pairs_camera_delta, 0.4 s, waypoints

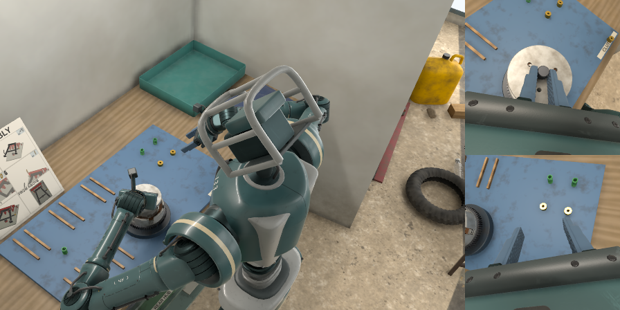R -161 -46 1745, -71 40 58, 17 -70 70, 64. L -285 130 1570, 0 -4 100, 99 13 1, 17. Base. Camera 2233, 9 -69 -72

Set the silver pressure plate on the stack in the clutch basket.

R: position x=+0 y=+0 z=+0 rotation rx=+0.0 ry=-0.4 rz=+0.1 | L: position x=-1 y=+6 z=+6 rotation rx=+0.1 ry=+0.0 rz=+0.0 grip=-7 | base forward=+0 left=+0 turn_left=+0.0
